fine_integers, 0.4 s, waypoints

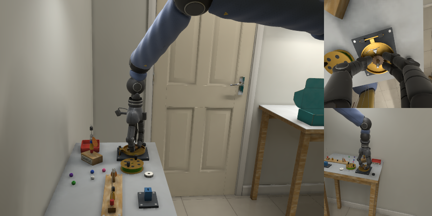R 665 -732 45, 0 0 -100, -56 -83 0, 26, tips 0 -27 177, 15 21 178, -15 23 178. Base. Camera 1007 336 505, -39 -89 -25, -92 39 5
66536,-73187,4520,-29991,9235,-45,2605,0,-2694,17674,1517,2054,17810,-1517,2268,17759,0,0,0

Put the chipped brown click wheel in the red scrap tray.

66544,-73187,5757,-29985,9223,-13,977,0,-2028,17479,1517,1665,17716,-1517,1721,17686,1,5,0
